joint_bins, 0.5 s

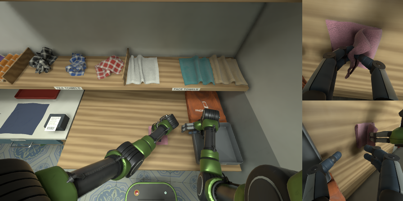R joints 14 3 89 -3 -91 -100, 476 -241 127, 4 61 -79, 6 79 61, 55, tips 0 -36 145, 12 35 147, -12 35 147. L joints -41 26 44 -30 -94 -44, 486 -53 52, 8 -4 -100, 1 100 -4, 0, tips 0 8 145, 12 -5 147, -12 -5 147. Torso joints 806. Base. Head 0 54. Camera 107 -2 1002, 58 0 -82, 0 -100 0

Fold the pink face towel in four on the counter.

128 128 128 128 128 128 112 128 128 128 128 128 128 128 128 128 127 129 126 127 129 130 0 128 128 128 128 128 128 128 128 128 128 128 128 128 128 128
